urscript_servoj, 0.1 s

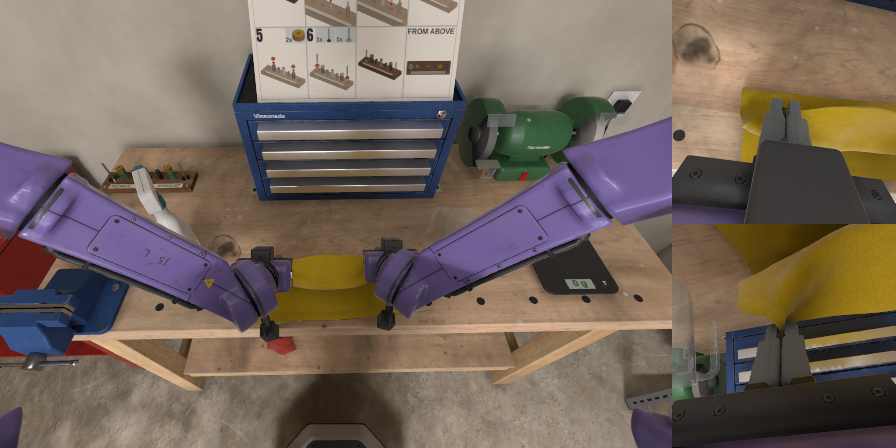R joints 131 15 37 132 -118 -64 149, 467 -95 1002, 69 2 -73, -2 100 0, 6. L joints 131 22 35 138 -119 -68 150, 447 123 1002, 68 0 -73, 1 -100 0, 6. Torso joints 833. Base. Head 0 52. Camera 124 0 1542, 62 0 -79, 0 -100 0
servoj([2.2857, 0.2694, 0.6410, 2.3098, -2.0524, -1.1151, 2.6049]) # right
rq_move(240) # right
servoj([2.2926, 0.3842, 0.6113, 2.4073, -2.0802, -1.1865, 2.6214]) # left
rq_move(240) # left
set_torso([0.833])
set_base([0.000, 0.000, 0.0000])
set_head([-0.0007, 0.9083])

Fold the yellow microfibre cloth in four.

servoj([2.2152, 0.2405, 0.6219, 2.3740, -2.1348, -1.2379, 2.7692]) # right
rq_move(236) # right
servoj([2.2078, 0.3551, 0.5904, 2.4663, -2.1906, -1.2985, 2.7610]) # left
rq_move(236) # left
set_base([0.000, 0.000, -0.0001])
